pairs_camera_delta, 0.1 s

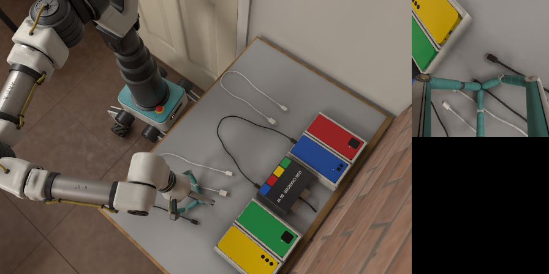R -10 201 965, 44 42 79, -81 -18 55, 4, tips 0 -6 167, 8 4 168, -8 5 168. Camera 955, -6 -36 -93

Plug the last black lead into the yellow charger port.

position x=+0 y=+3 z=+8 rotation rx=+0.3 ry=-0.4 rz=+0.1 grip=-4 thumb thumb_x=+0 thumb_y=+6 thumb_z=-4 index index_x=-9 index_y=-5 index_z=-5 middle middle_x=+9 middle_y=-5 middle_z=-6
